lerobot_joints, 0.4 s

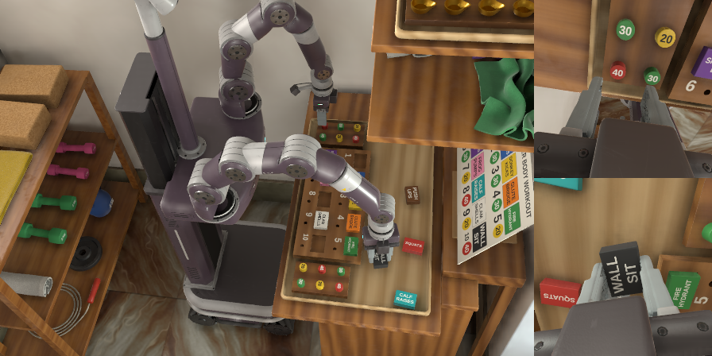R joints 3 40 22 77 -7 40 78, 529 -234 849, 2 -8 -100, -97 -24 0, 39. L joints 15 7 34 123 1 17 -17, 311 256 873, -1 -1 -100, 0 -100 1, 47. Torso joints 667. Base. Camera 514 -1093 2443, -18 56 -81, 98 17 -10
{"right_j1.pos": 3.3, "right_j2.pos": 40.3, "right_j3.pos": 22.0, "right_j4.pos": 76.6, "right_j5.pos": -7.3, "right_j6.pos": 39.8, "right_j7.pos": 78.2, "right_grip.pos": 41, "left_j1.pos": 15.4, "left_j2.pos": 6.9, "left_j3.pos": 33.6, "left_j4.pos": 122.6, "left_j5.pos": 1.2, "left_j6.pos": 17.3, "left_j7.pos": -16.5, "left_grip.pos": 50, "t1.pos": 666.8, "forward.pos": 0.0, "left.pos": 0.0, "turn_left.pos": 0.0}

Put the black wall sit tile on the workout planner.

{"right_j1.pos": 0.8, "right_j2.pos": 24.8, "right_j3.pos": 31.2, "right_j4.pos": 95.6, "right_j5.pos": -9.8, "right_j6.pos": 28.8, "right_j7.pos": 90.7, "right_grip.pos": 31, "left_j1.pos": 15.3, "left_j2.pos": 6.9, "left_j3.pos": 33.6, "left_j4.pos": 122.6, "left_j5.pos": 1.2, "left_j6.pos": 17.2, "left_j7.pos": -16.6, "left_grip.pos": 50, "t1.pos": 666.8, "forward.pos": -0.2, "left.pos": 0.0, "turn_left.pos": 0.0}
